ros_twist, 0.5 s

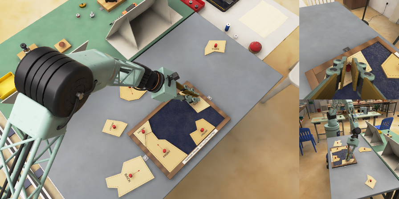R 693 -725 47, -3 -73 -68, -100 4 0, 12. Base. Camera 208 -509 1121, 42 -1 -91, -8 -100 -3

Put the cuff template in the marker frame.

twist: {linear: {x: -0.001, y: 0.000, z: 0.002}, angular: {x: 0.00, y: 0.00, z: 0.00}}
gripper: {position: 0.028}
cmd_vel: {linear: {x: 0.000, y: 0.000}, angular: {z: 0.000}}
